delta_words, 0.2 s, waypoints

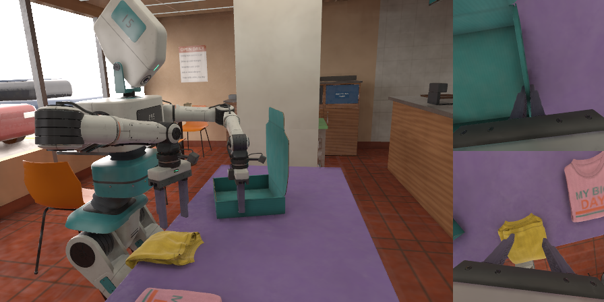R -172 406 857, 0 100 0, -59 0 -81, 75. L 37 494 1106, 0 100 0, 8 0 -100, 9. Base. Camera 529, -1 23 97, 100 4 0

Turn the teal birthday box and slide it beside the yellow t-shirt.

R right 0 L left 1 near 15 ccw 1 close 9 B500500500
